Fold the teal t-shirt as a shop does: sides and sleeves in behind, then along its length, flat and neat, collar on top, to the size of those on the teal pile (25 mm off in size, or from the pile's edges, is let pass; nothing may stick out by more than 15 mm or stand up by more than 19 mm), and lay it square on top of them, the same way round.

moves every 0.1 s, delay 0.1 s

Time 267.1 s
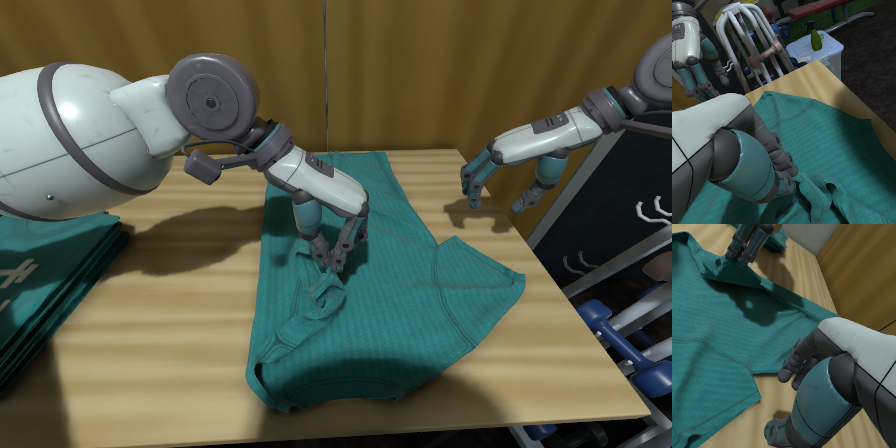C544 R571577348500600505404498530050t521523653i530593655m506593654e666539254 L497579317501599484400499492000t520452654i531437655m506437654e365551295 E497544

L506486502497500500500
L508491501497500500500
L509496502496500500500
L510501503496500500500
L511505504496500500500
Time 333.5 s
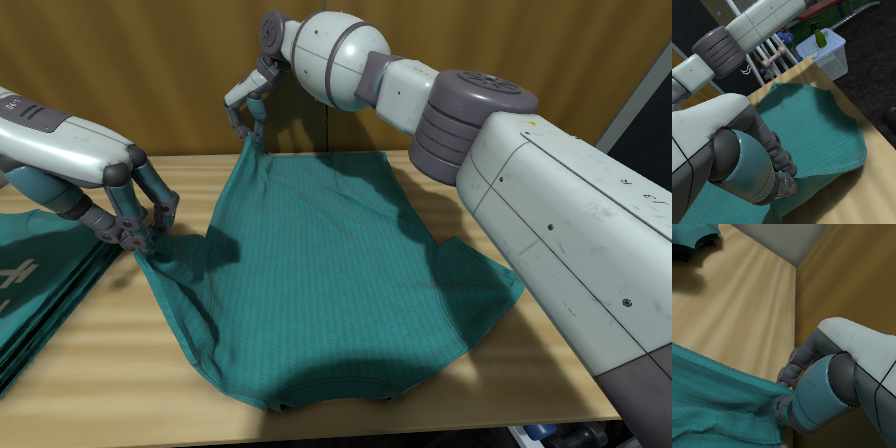C544 R444584424499600504402498519000t523551651i530570654m506567653e541538334 L442559308504600500401504489000t521453654i530436656m506434655e334550245 E497544

R511498502500500502500 L534490504500501504500
R511498501500500502500 L534492503500500504500
R512499501500500502500 L534495503500500505500
R512499501500500503500 L535498503500501505500e526497545
R513500501501501504500 L535500503500501505500e526495542
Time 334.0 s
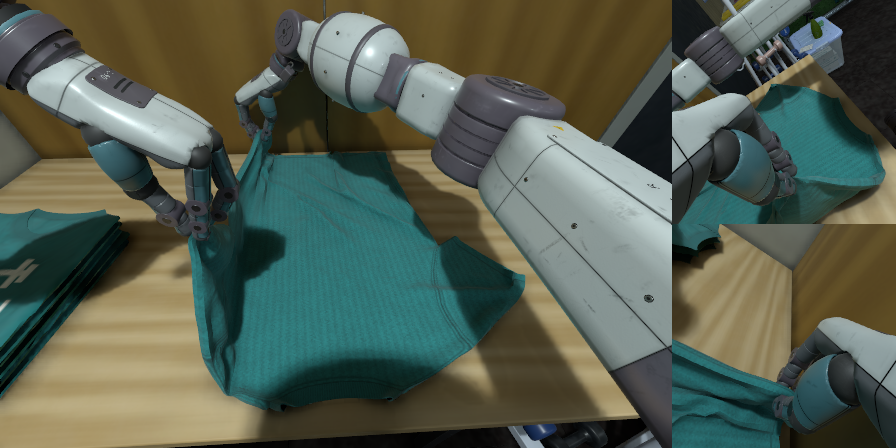C544 R450583425495600504402494519000t523551651i530570654m506567653e549540334 L461556310495600500401495490000t521453654i530436656m506434655e346552272 E497544

R513501501501500505500 L535503503500501505500
R514503501500500506500e522508499 L535507503500501506500
R514504502500500506500 L534509504500501506500
R514505501500500506500 L533511503500500505500
R512505501500500505500 L531512503500500505500
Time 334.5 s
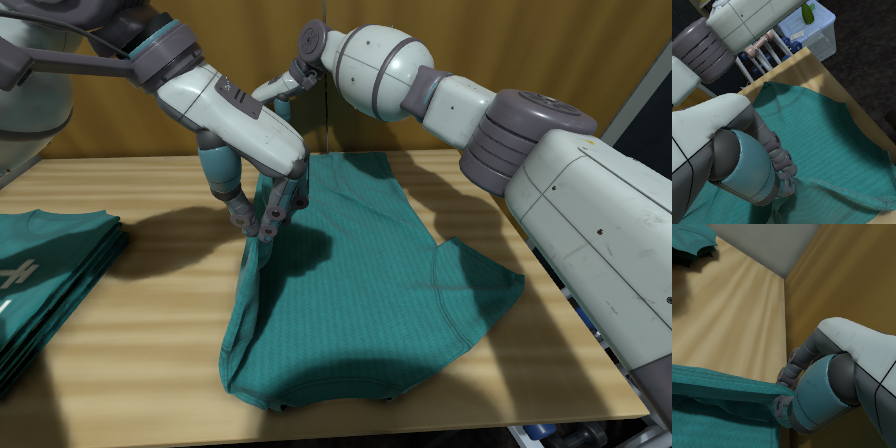C544 R457584425485599506403484519000t523551651i530570654m506567653e560545334 L479560312484599499402483491000t521453654i530436655m506434655e363550293 E497544

R511504501500500505500 L529513502500501505500
R510505501500500505500 L527514502500501505500
R510507501500500505500 L526516503500500505500
R509507501500500504500 L524519503500500504500
R509508501500500504500 L522521502500500504500
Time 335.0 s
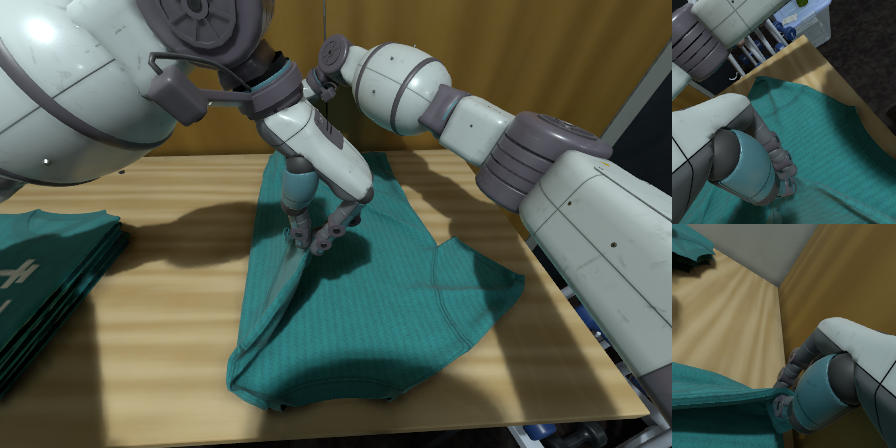C544 R462587426476597506405475519000t523551651i530570654m506567653e567551333 L494568314474596499404474492000t521453654i530436655m506434655e379551306 E497544

R506507501500500504500 L520521501500500504500e520502513
R506508501500500504500 L519521501500500504500
R506507501500500504500 L516521502500500504500
R505507501499500504500 L513521502500500503500
R504507500499500503500 L511519502501500503500
